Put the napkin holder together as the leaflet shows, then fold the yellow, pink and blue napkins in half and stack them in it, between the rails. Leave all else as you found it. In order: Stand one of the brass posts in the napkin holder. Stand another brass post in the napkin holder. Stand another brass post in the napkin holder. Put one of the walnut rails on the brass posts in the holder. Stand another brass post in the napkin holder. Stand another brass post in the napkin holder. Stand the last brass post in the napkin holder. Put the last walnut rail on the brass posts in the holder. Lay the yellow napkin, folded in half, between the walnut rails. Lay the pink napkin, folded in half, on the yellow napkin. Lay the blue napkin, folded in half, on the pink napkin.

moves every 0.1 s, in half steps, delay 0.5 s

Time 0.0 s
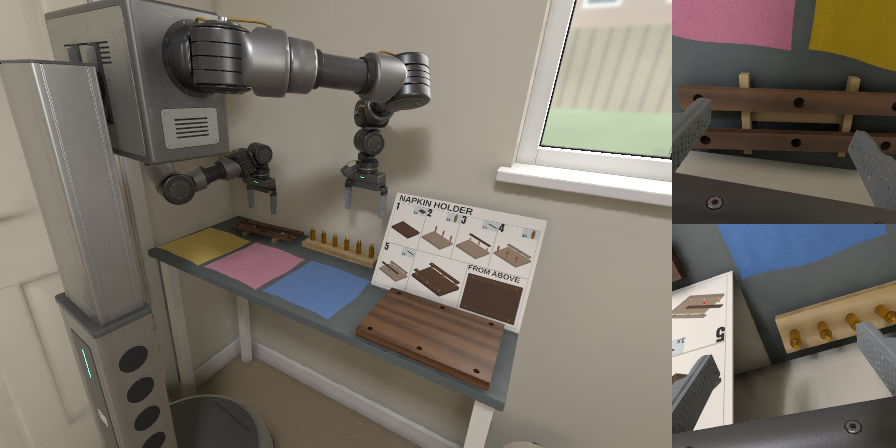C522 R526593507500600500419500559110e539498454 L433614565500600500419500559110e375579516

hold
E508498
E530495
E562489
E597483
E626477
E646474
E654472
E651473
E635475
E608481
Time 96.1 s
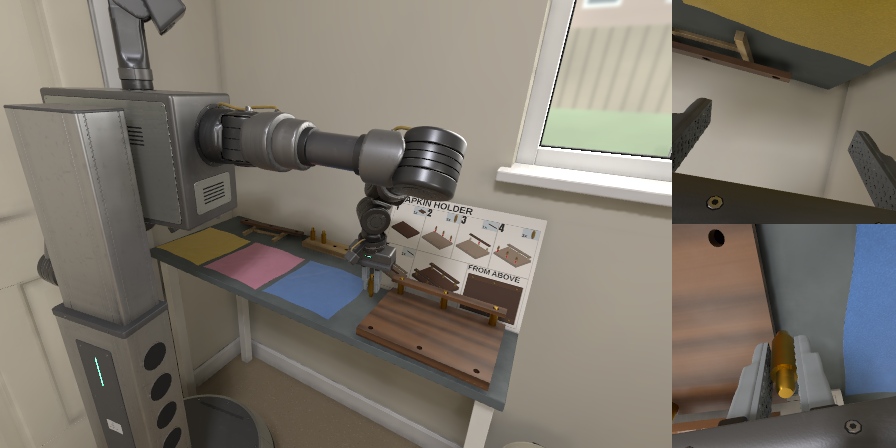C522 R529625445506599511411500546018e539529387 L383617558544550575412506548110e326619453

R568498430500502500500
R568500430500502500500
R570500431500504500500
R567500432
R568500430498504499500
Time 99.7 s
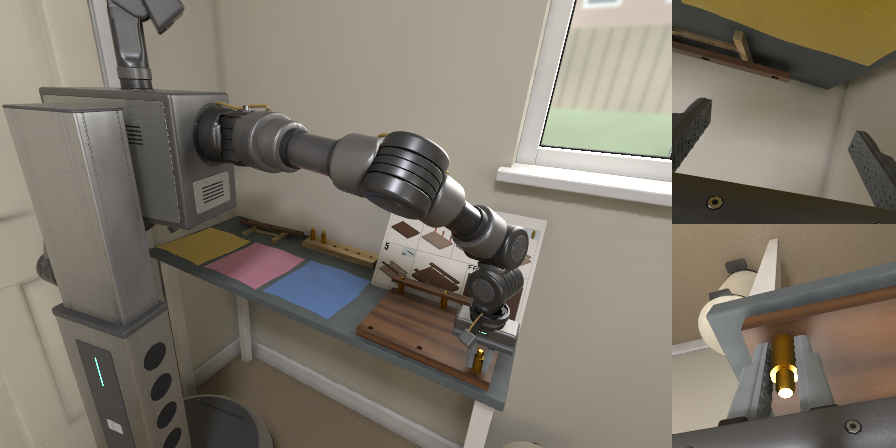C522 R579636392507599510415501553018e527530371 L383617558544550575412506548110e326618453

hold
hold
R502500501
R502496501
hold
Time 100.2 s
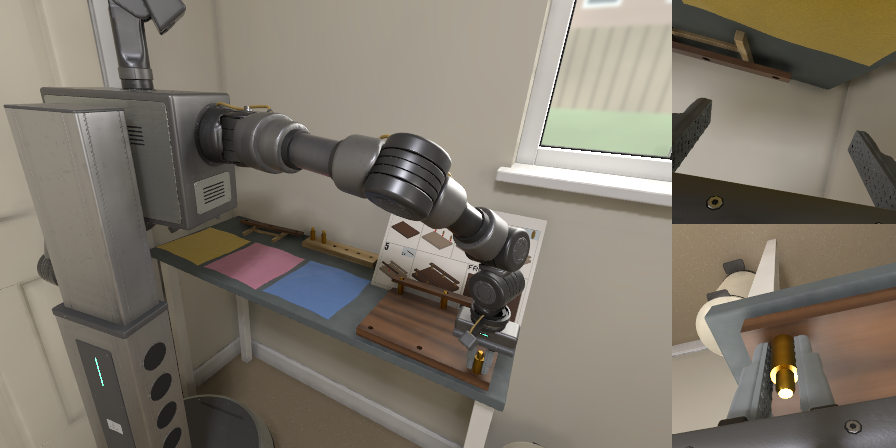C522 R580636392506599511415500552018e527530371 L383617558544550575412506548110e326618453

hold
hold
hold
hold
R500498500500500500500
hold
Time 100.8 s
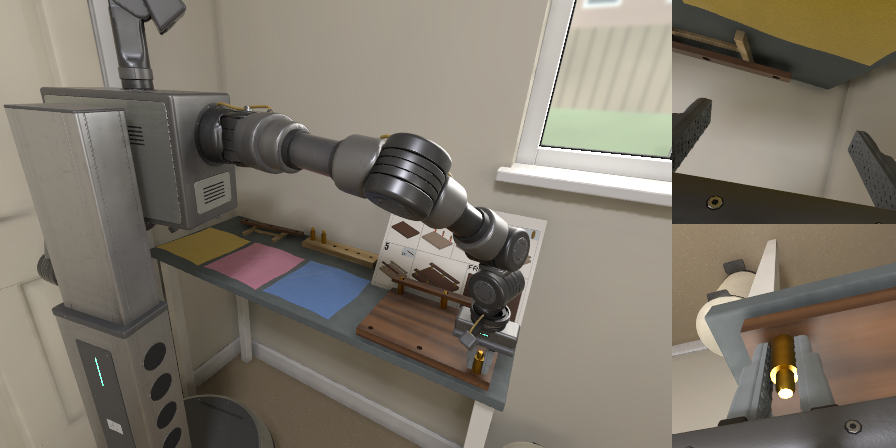C522 R580636392506599511415500552018e527530371 L383617558544550575412506548110e326618453

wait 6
R500500500500500500516
hold
hold
hold
hold
hold
R500488500
R502474501
R502458501
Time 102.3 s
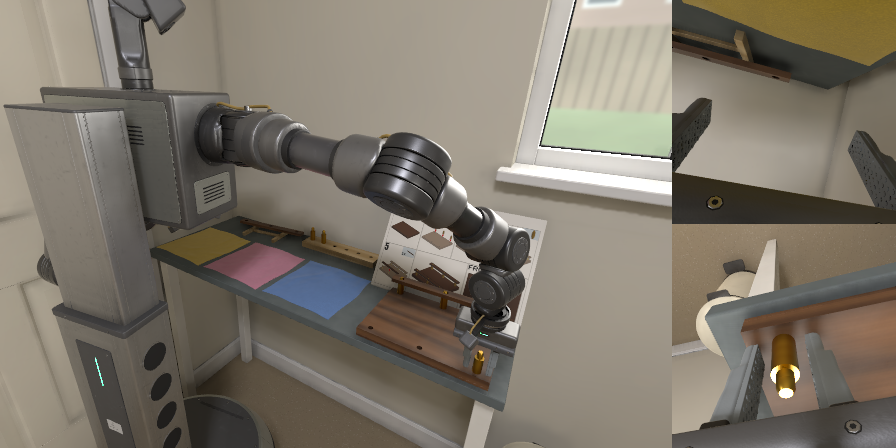C522 R580636392506599511415500552034e527530371 L383617558544550575412506548110e326618453

R499448502
R495438506
R487436518
R468456545501498498500
R448480570499494497500
R435494587498492499500
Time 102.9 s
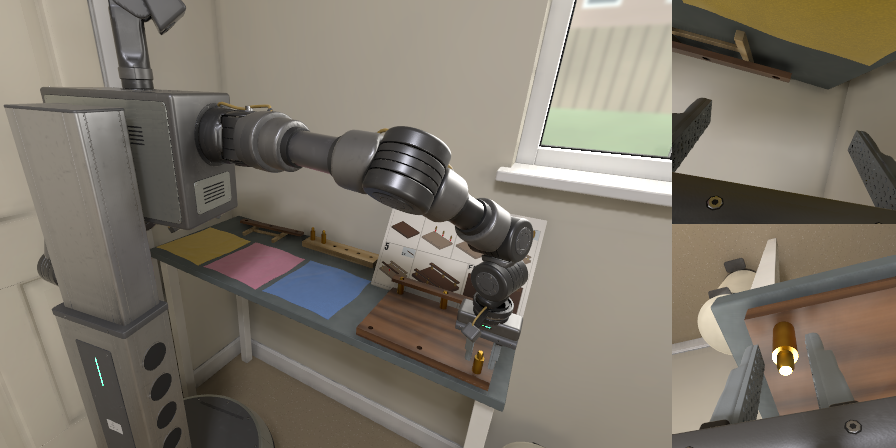C522 R580631392506599511415500552034e526528370 L383617558544550575412505548110e326618453

R432498590500494500500e500510500
R431502592500494500500
R433502588500494500500
R433500588500492500500
R433500588500492500500
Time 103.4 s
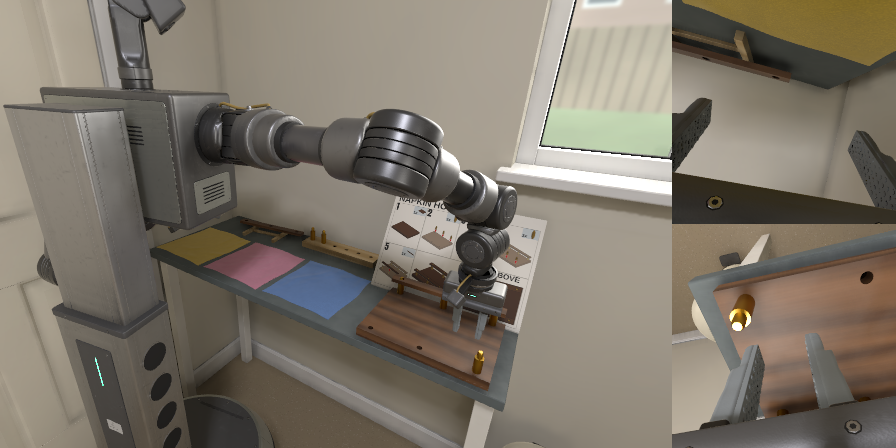C522 R573620403508599510414501550034e522522366 L383617558544550575412506548110e326618453

R432502590e538514542
R433502588500494500500e544516553
R435500589500494500500e548516562
R433500588499492502500
R434500591500492500500
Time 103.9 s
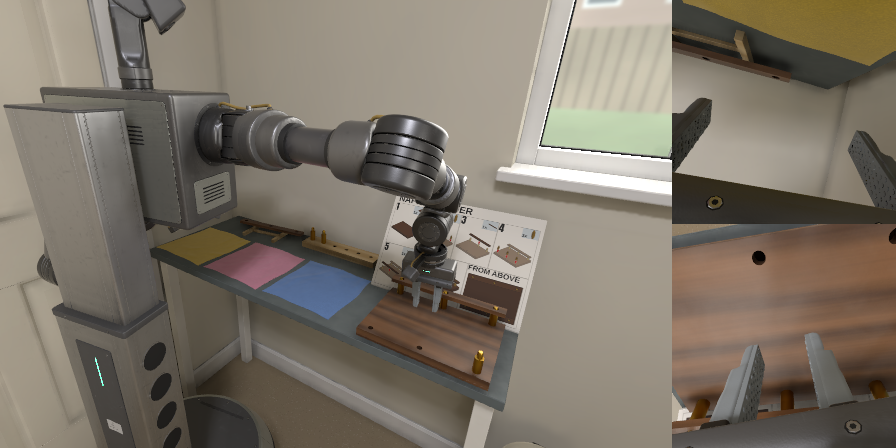C522 R554620427508599510411502545034e526523371 L383617558544550575412506548110e326618453

R434502591500494500500
R437502592500494500500
R439502593
R439504593500496500500
R441504594
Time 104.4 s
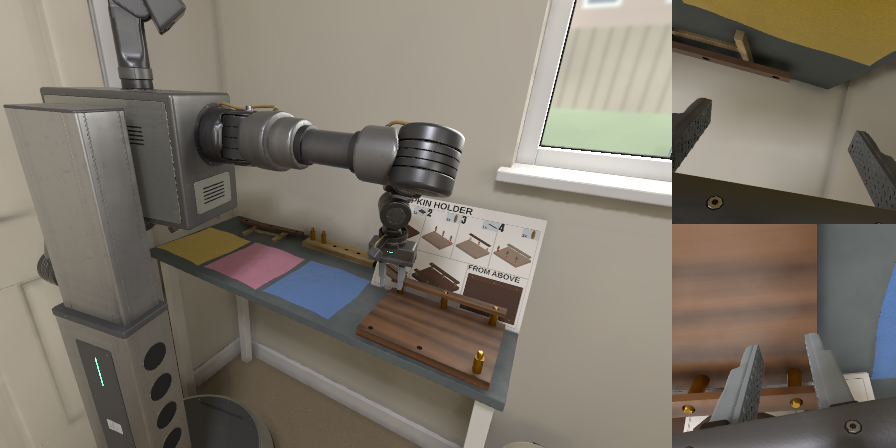C522 R539620447507599510409503540034e536526383 L383617558544550575412505548110e326618453

R442504597
R444504597e511510648
R444504597500498500500e497494653
R447502596e487482648
R447504596e476482641
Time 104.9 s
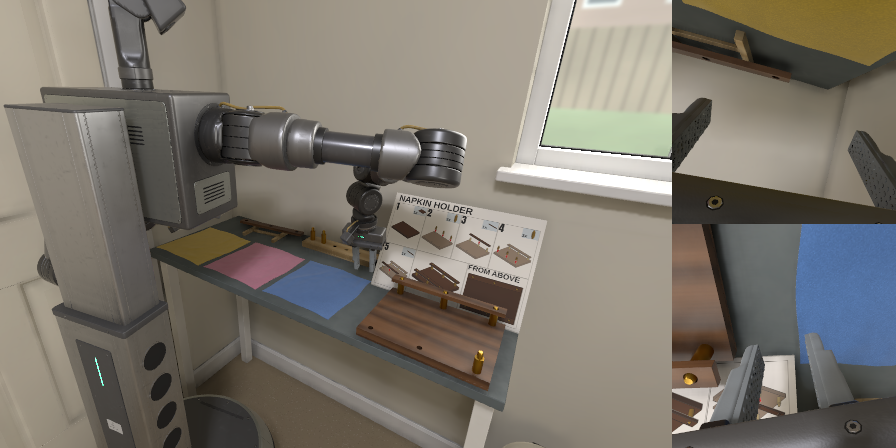C522 R522621473507599510407503536034e550532420 L383617558544550575412505548110e326618453

R447504595e465478633
R444504597500498500500e458480628
R444502597e452488612 Le497500501
R445504596e448498604
R447506595e449506591
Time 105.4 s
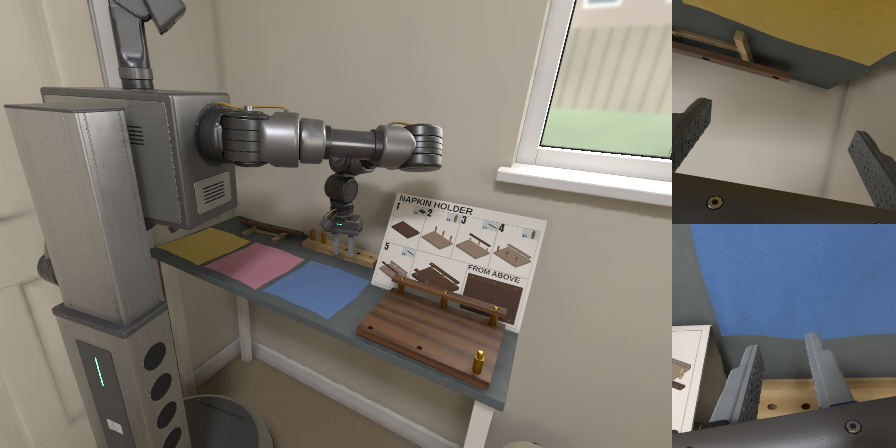C522 R509622495507599510407503535034e550532451 L383617558544550575412506548110e326618453

R452506599e445502585
R461514599502502501500
R481526593501514503500
R502536582503524503500
R515540562503524503500
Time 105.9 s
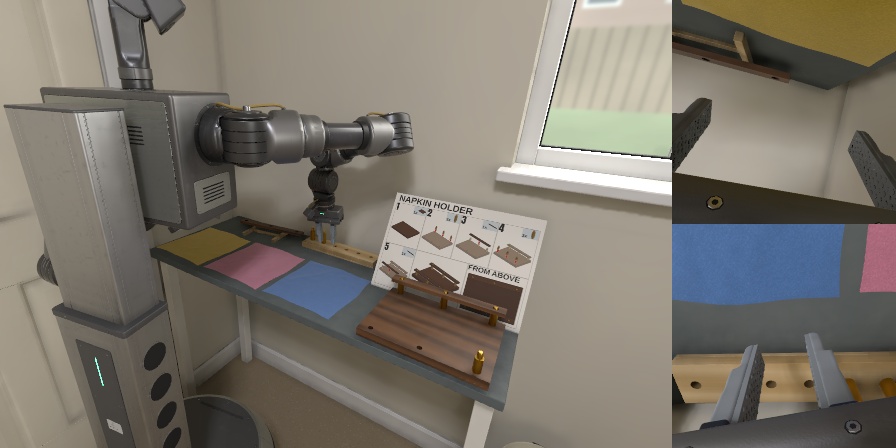C522 R496623519507599510406504535034e539529481 L383617558544550575412506548110e326618453

R519540544504518502500
R518534528502512501500
R513530519502508501500
R509522515
R507516510
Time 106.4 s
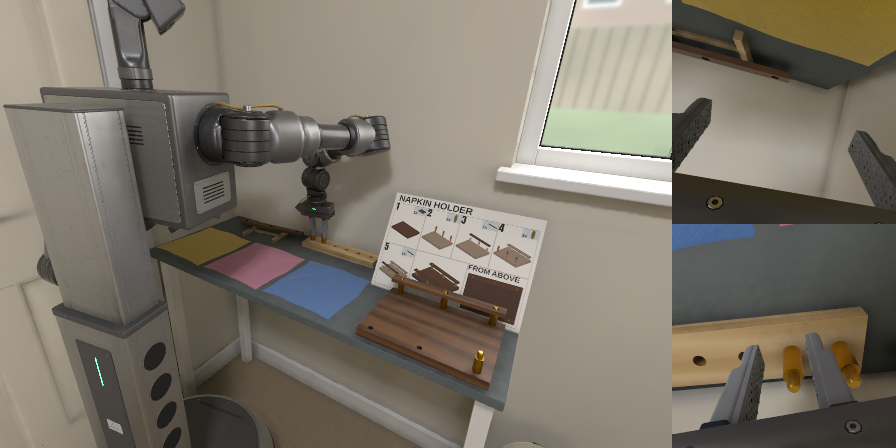C522 R490629542507599509411502545034e526533498 L383617558544550575412506548110e326618453

R505506504501502498500
hold
hold
hold
R500500500
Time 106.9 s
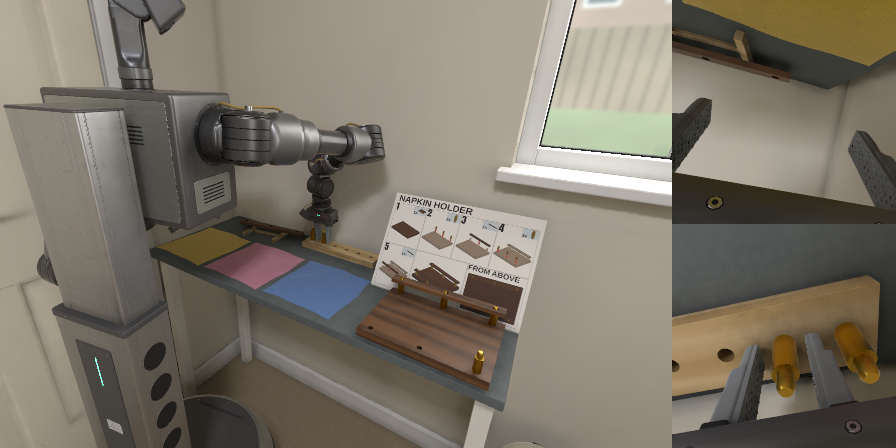C522 R493637548507599510414501552034e523539500 L383617558544550575412506548110e326618453

R500500500500500500466
R498498499
hold
hold
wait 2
R500494500
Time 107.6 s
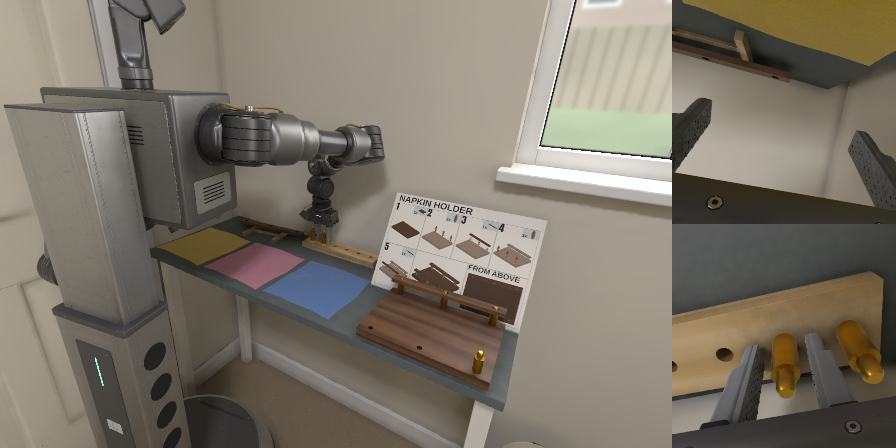C522 R494638549507599510415501552034e523540501 L383617558544550575412506548110e326618453

R500488500
R500480500501500503500
R500474500
R500466500
R499464497
R497466479500494500500
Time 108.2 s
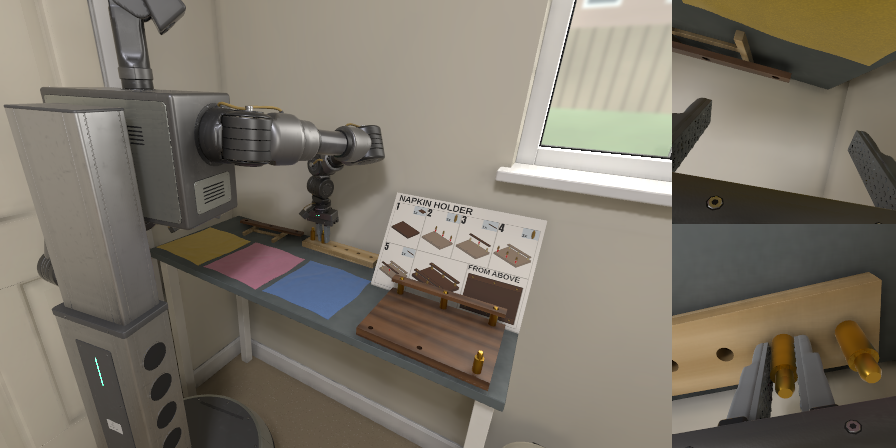C522 R494637549507599510415501552018e523540501 L383617558544550575412506548110e326618453

R497470454500490500500
R498476428498484499500
R498482413499480497500
R504488405499482497500
R512492402498486499500
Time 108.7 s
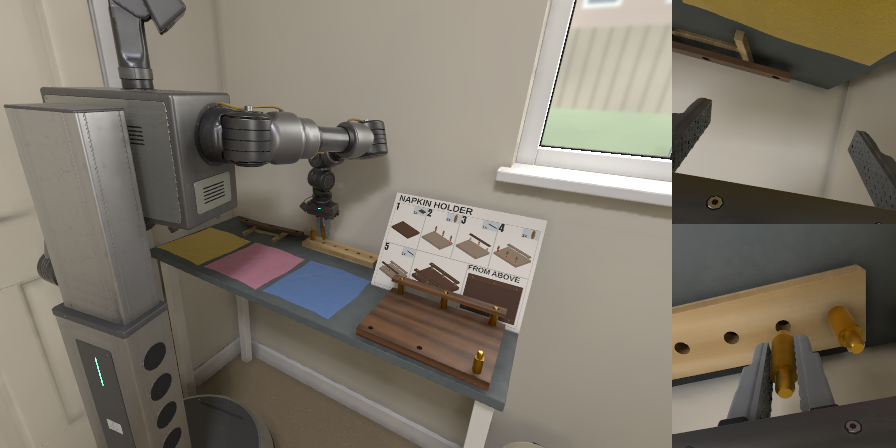C522 R494630548506599511415500552018e525536500 L383617558544550575412506548110e326618453

R522496400e542494433
R528498396e544496424
R535498397500502500500e545500413
R537500396500504500500e541500407
R539500397
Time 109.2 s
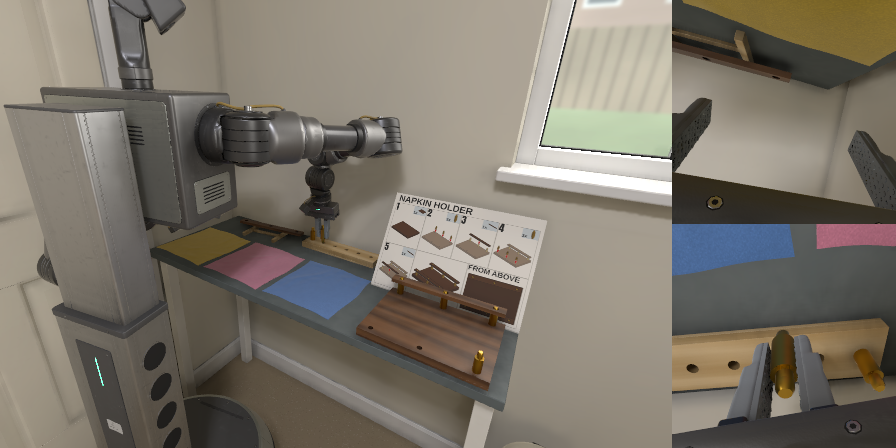C522 R494625529506599511408501540018e533533490 L383617558544550575412506548110e326618453

R539500397497504501500
R541500398497504501500
R541500398500504500500
R538500399500504500500
R538500399
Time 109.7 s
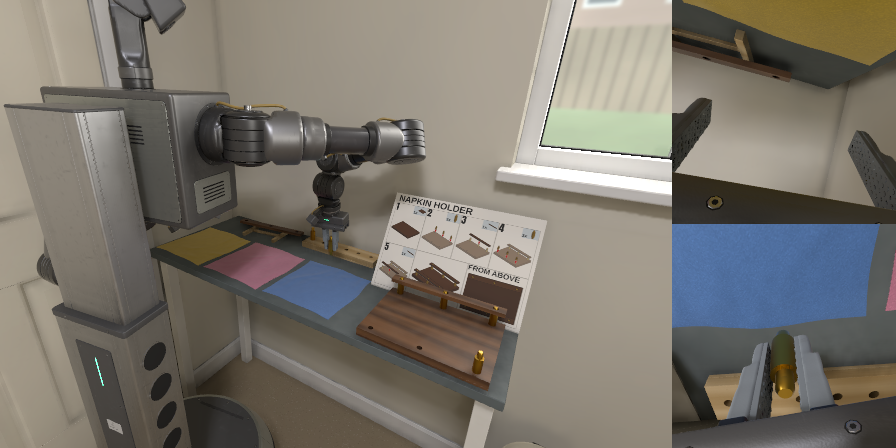C522 R503624500506599511408501540018e546532464 L383617558544550575412506548110e326618453

R540500399500504500500
R544500399500504500500
R548500401500504500500
R549502404500504500500
R548500410500504500500e442490359
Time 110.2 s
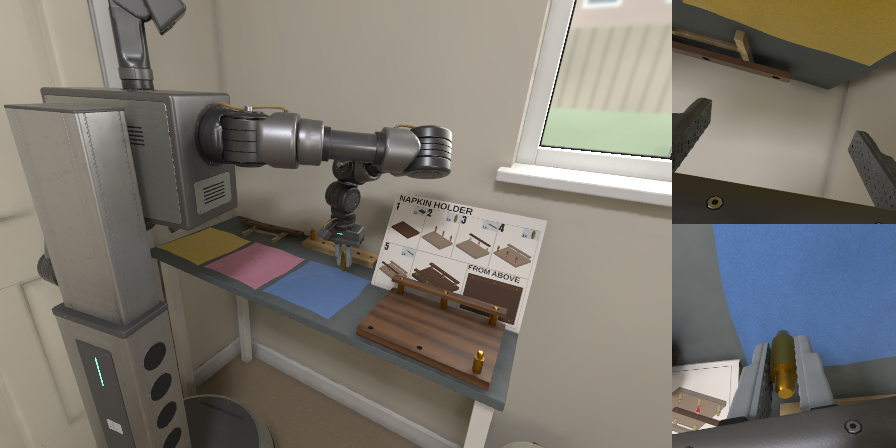C522 R512624475506599511409501542018e551533431 L383617558544550575412506548110e326618453

R551500413500504500500
R551500418500504500500
R552502421500504500500
R554502421500504500500e436496424
R556502422500506500500e443498434
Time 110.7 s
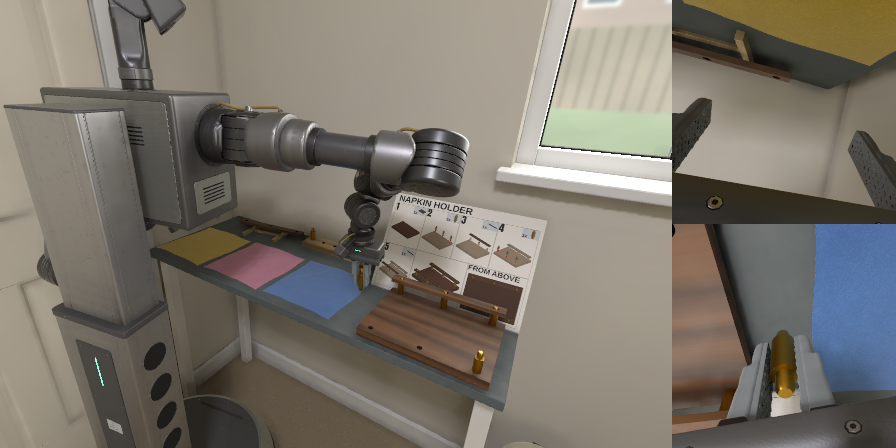C522 R523625453506599511411500545018e544530399 L383617558544550575412506548110e326618453

R556502422e448496445
R557502420498504499500e458492458
R558502423500504500500e463494465
R554506426500506500500
R542512442
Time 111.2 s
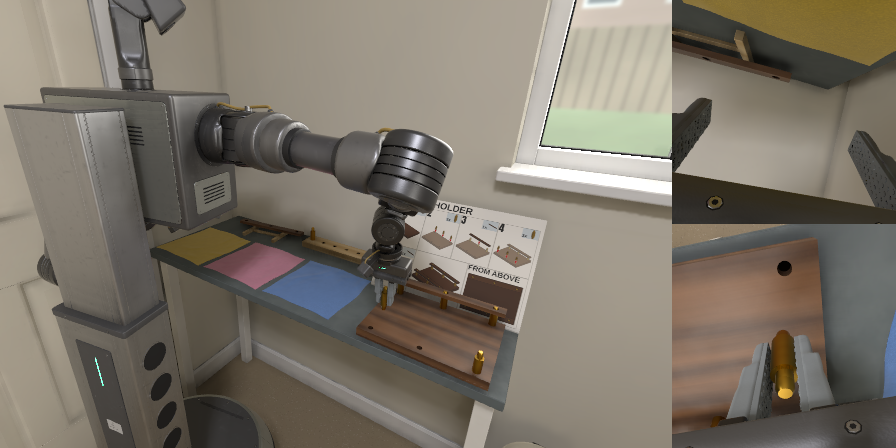C522 R536625432505599511412500548018e528528372 L383617558544550575412506548110e326618453

R527518460
R513520482
R506516492
R501508498
hold
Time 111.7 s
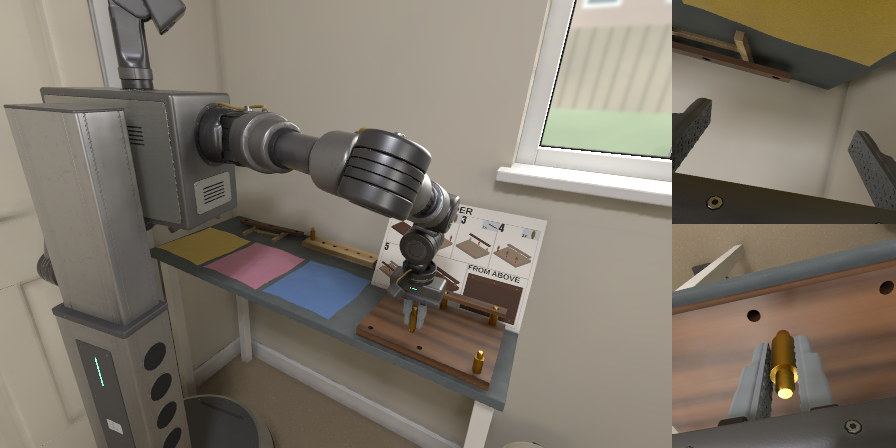C522 R550627413505599511415499552018e517527362 L383617558544550575412506548110e326618453

hold
hold
R500500500
hold
R499504502
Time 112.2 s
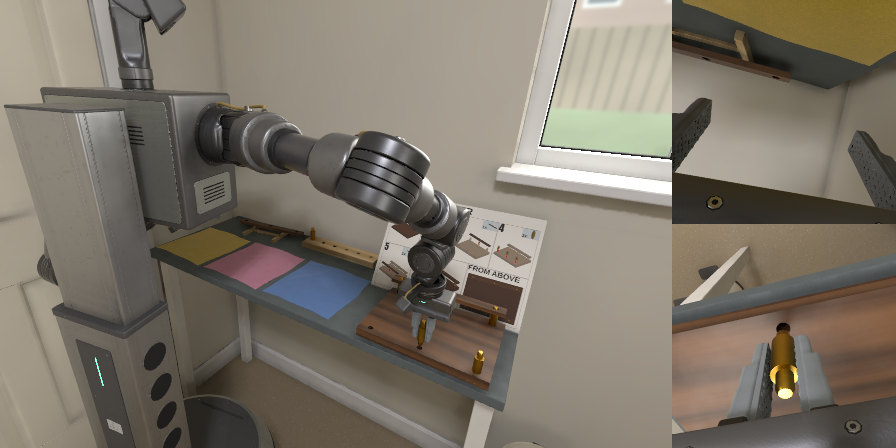C522 R553630409506599511415500552018e517528361 L383617558544550575412506548110e326618453

R499508502
R501510503
R502510501
R500510500
R498510499
R498510499
R500512500
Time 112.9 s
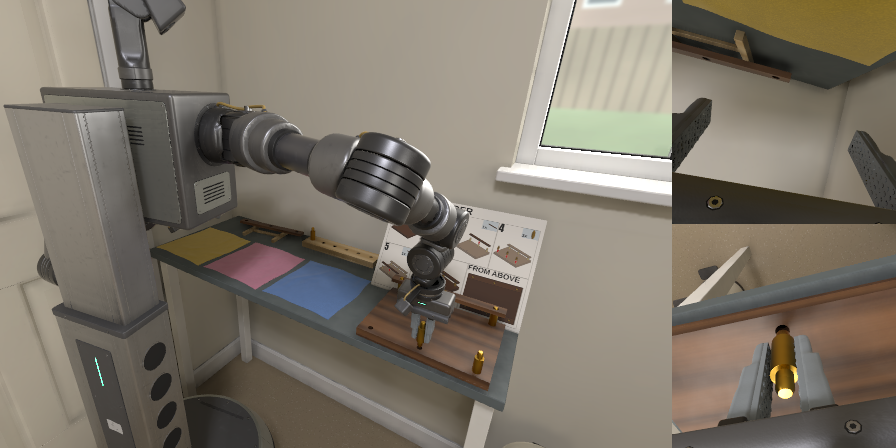C522 R553632409506599510415500552018e517529362 L383617558544550575412506548110e326618453

R500516500
R500518500
R500520500
R500522500
R500522500
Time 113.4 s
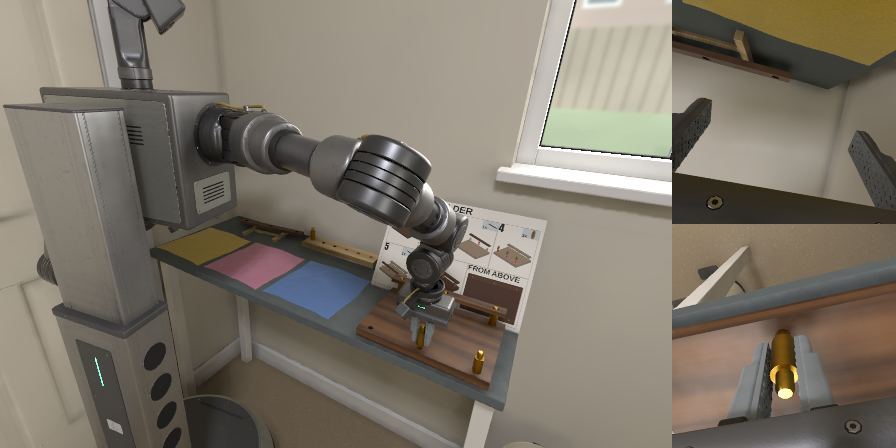C522 R553634409506599511415500552018e518530362 L383617558544550575412506548110e326618453

R500520500
R500518500e498516499
R502502501e500502500
Re502494501
R502502501500500500500
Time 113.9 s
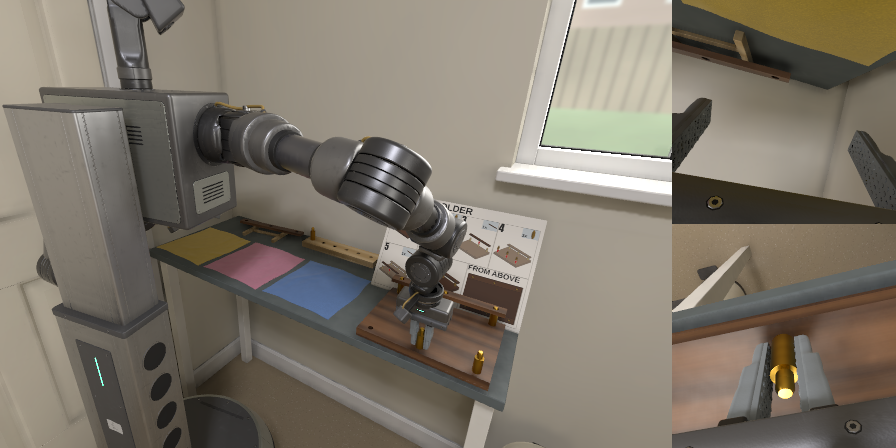C522 R553636409506599511415500552018e518531363 L383617558544550575412506548110e326618453

hold
hold
hold
R502498501
R502496501
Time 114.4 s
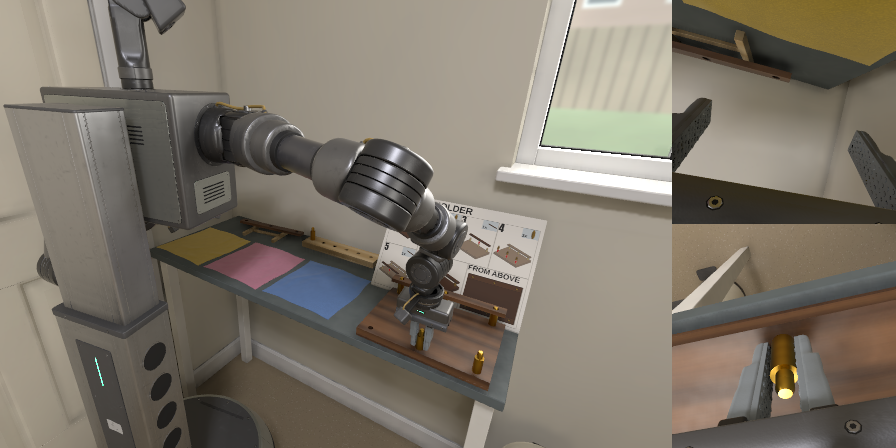C522 R553637409506599511415500552018e518531363 L383617558544550575412505548110e326618453

hold
hold
hold
hold
hold
R500498500500500500500
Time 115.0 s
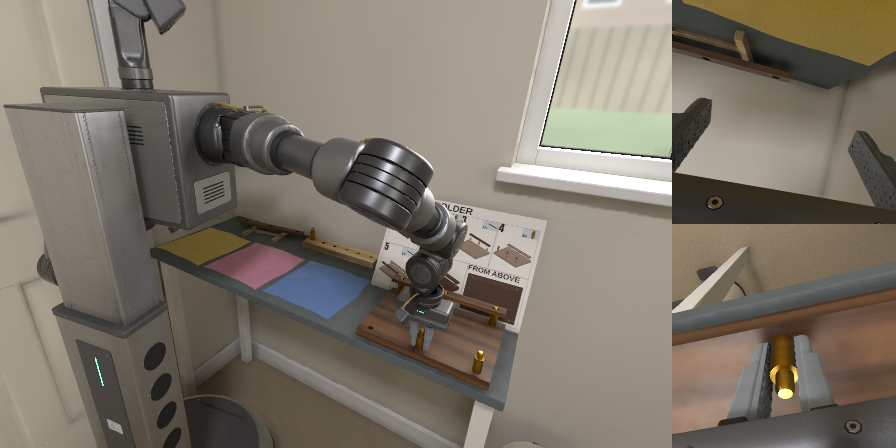C522 R553637409506599511415500552018e518531363 L383617558544550575412506548110e326618453

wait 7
R500500500500500500516
hold
hold
hold
hold
hold
R500488500
R502474501
R502460501
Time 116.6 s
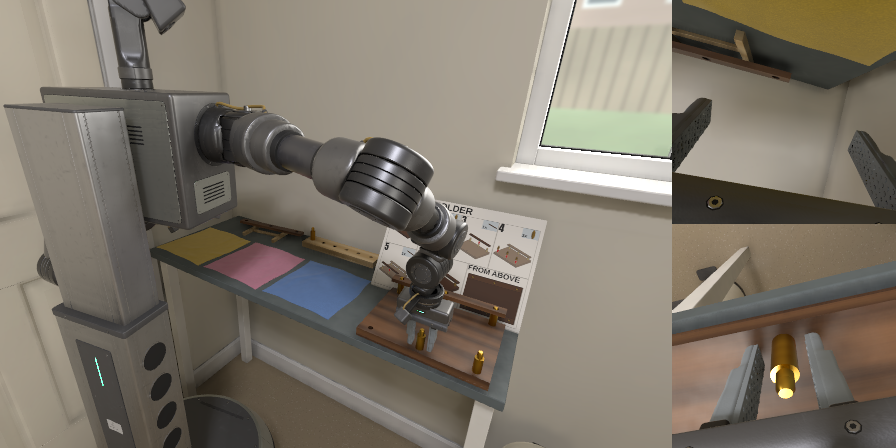C522 R553637409506599511415500552034e519531363 L383617558544550575412506548110e326618453

R499450502
R497440505
R493438515
R478454543500496500500e505486504
R462476573499492497500e521500516
R453490593499490497500e540510536
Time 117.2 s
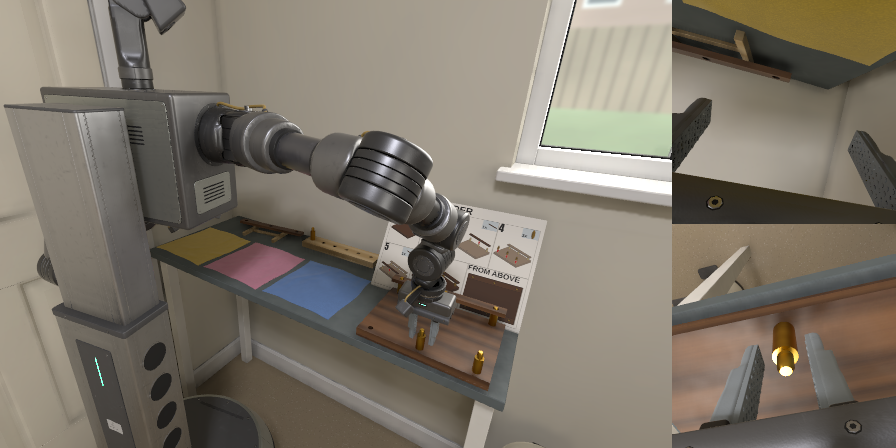C522 R554631409506599511415499552034e518528362 L383617558544550575412506548110e326618453

R449498595498490499500
R447502595500490500500
R447500595500488500500
R449500595500490500500
R449500595500490500500
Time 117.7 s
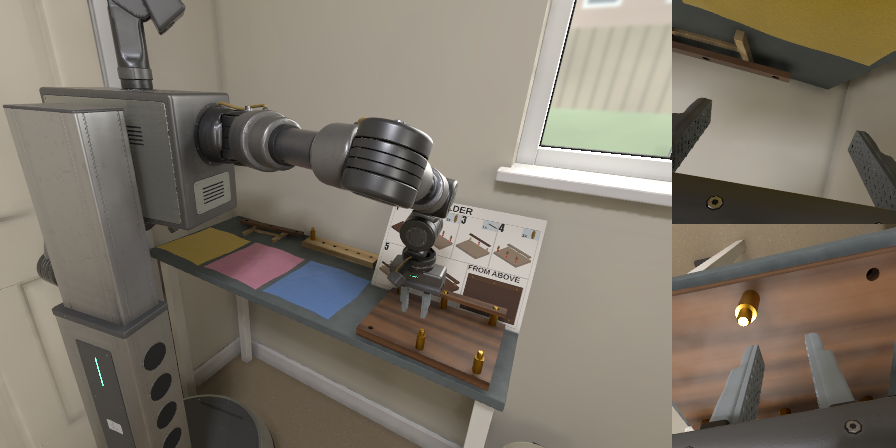C522 R548620419507599511413501549034e518524363 L383617558544550575412506548110e326618453

R447502595498490499500
R447502595499490497500
R447500595501490498500
R447500595500492500500
R446502594500494500500
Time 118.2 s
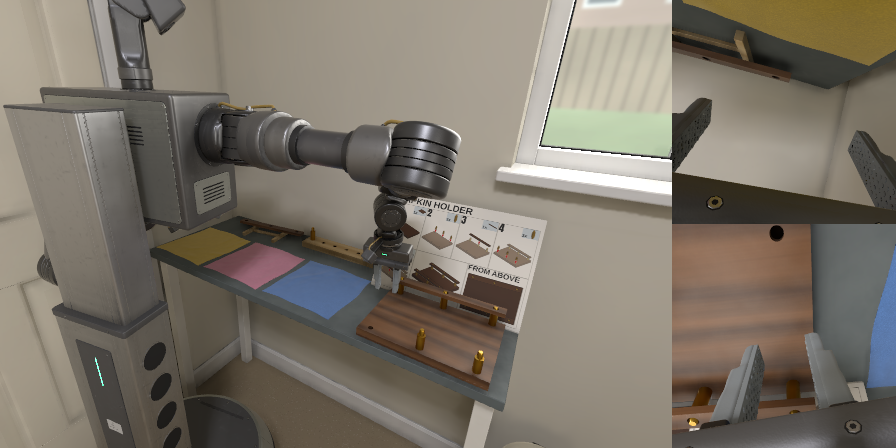C522 R535620443507599510409502541034e533526378 L383617558544550575412506548110e326618453

R446504594500496500500e525516650
R444504593e513512652
R444502593500498500500e503496656
R443504590500498500500e489482656
R446502592500496500500e476478647
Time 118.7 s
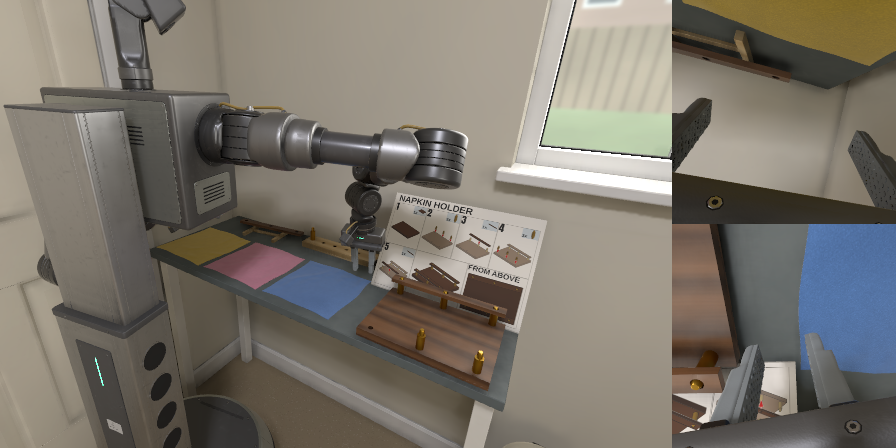C522 R522620467507599510406503534034e547530409 L383617558544550575412505548110e326618453

R446502592e468474640
R445504591e463482628 L500500500
R445502591500498500500e454490618
R442504592e451498610
R443504590500496500500
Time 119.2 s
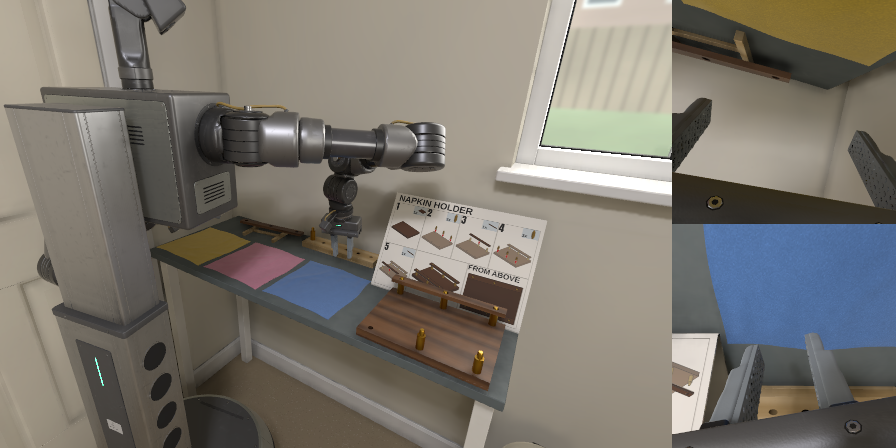C522 R508621490507599510405503532034e550532447 L383617558544550575412505548110e326618453

R445504591
R445502591
R446504592500498500500
R451508592
R460514592503502499500
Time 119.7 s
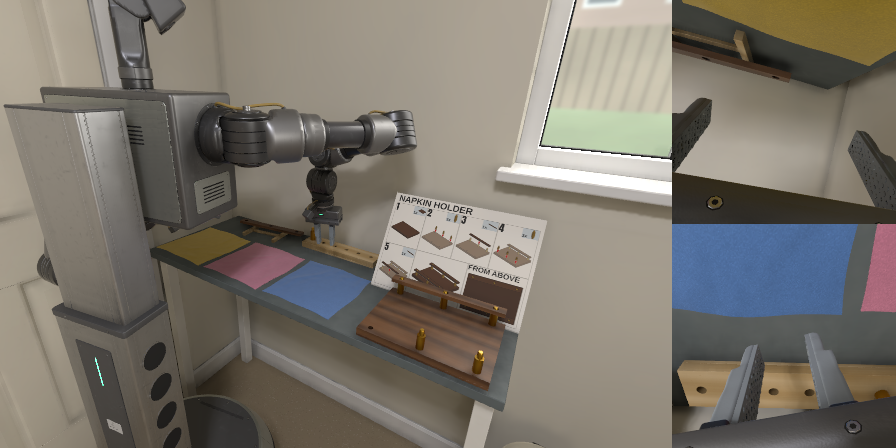C522 R493623516507599510405504530034e537528484 L383617558544550575412506548110e326618453

R479526587505512503500e454520543
R500536581507522503500e468530527
R513540561505522503500e481538513
R516540542504516502500
R516534527504510502500
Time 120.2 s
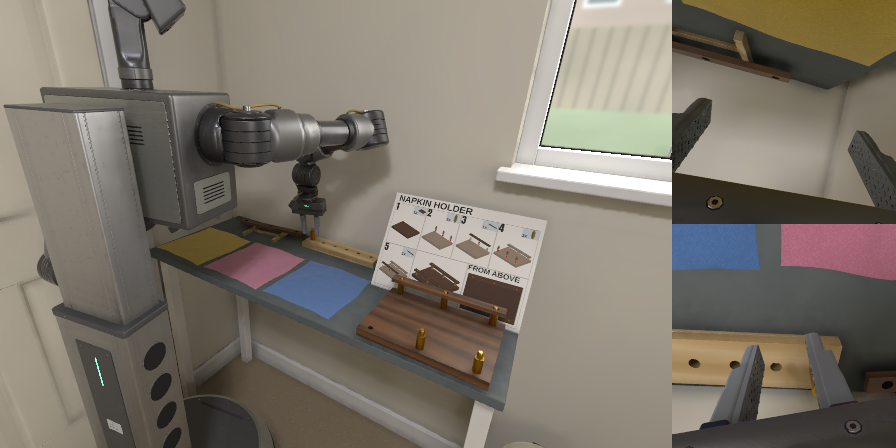C522 R480624539507599510404504529034e522530503 L383617558544550575412506548110e326618453

R513528519502506501500
R508520512502504501500
R505514509502504501500
hold
R502502501
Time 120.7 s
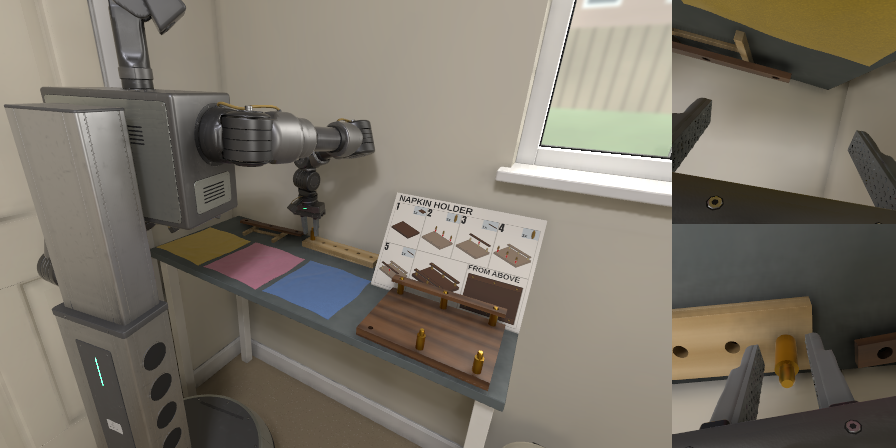C522 R482633553507599512409501542034e516537507 L383617558544550575412506548110e326618453

hold
R500500500
hold
R500500500500500500466
R498500499
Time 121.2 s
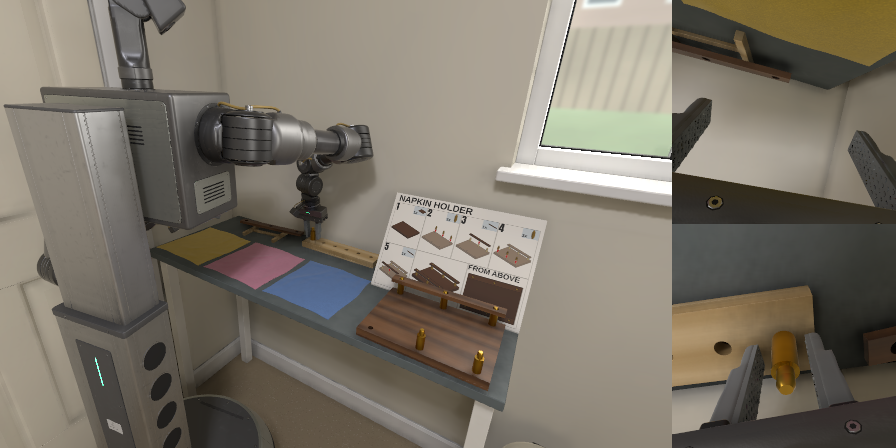C522 R483637555506599513411500545034e515540507 L383617558544550575412506548110e326618453

hold
hold
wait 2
R500496500
R500490500
R500480500
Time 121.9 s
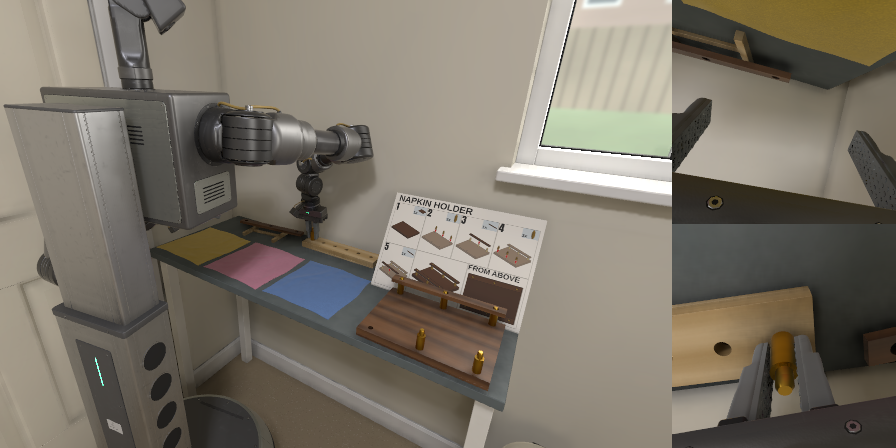C522 R483637555506599513411500545018e515540507 L383617558544550575412506548110e326618453

R500472500
R501466498
R502466492498498499500
R512472470498488499500
R524478447499476497500
R534486426499468497500e554478450
R540492415497468497500
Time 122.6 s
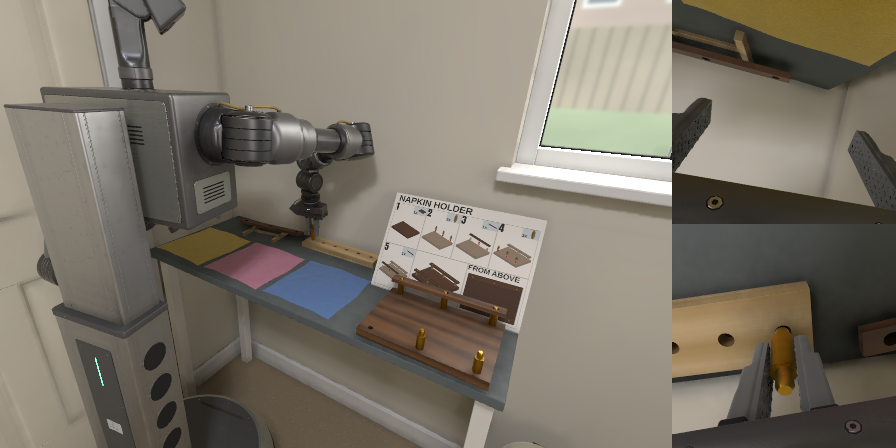C522 R483633555507599513411500545018e516538507 L383617558544550575412506548110e326618453

R541496411496474498500
R543498407496480498500
R546498406
R549498404499500502500
R550498402499506502500e552494407
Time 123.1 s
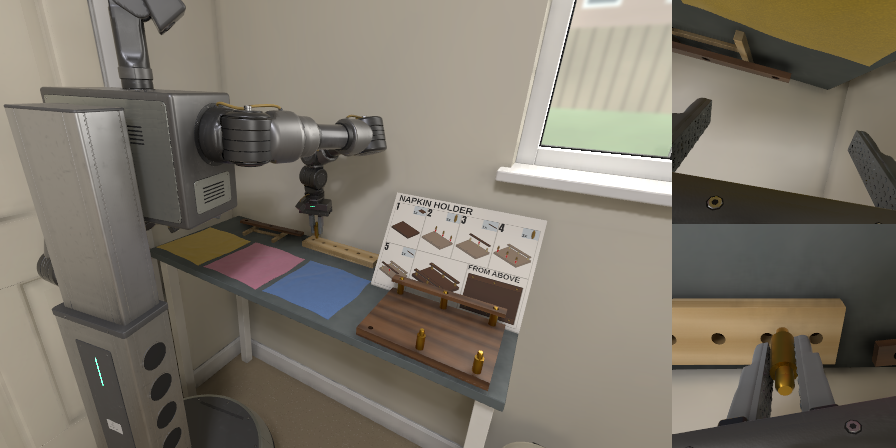C522 R489627542506599513404502527018e527532498 L383617558544550575412506548110e326618453

R551500400497506501500
R549500404497506501500
R550500402497506501500
R550498402499506502500
R551498400499506502500
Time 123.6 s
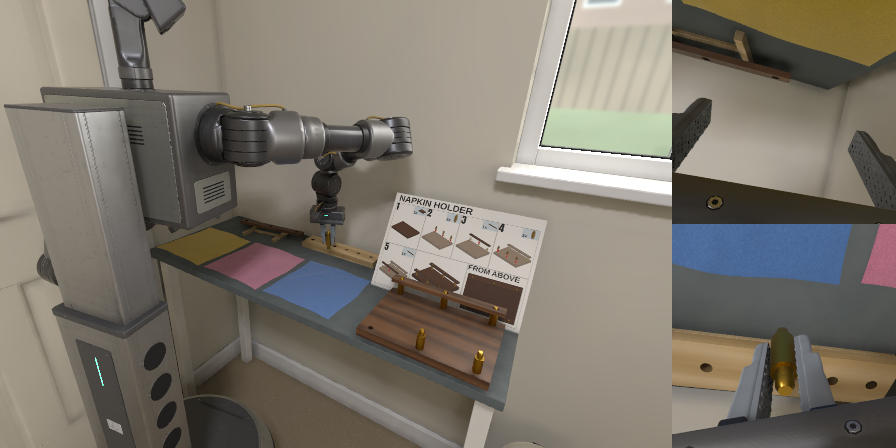C522 R500627520505599512402502519018e538532482 L383617558544550575412506548110e326618453

R546498400497506501500
R543500399497506501500
R536500398497506501500
R532498398500506500500
R528496403500508500500
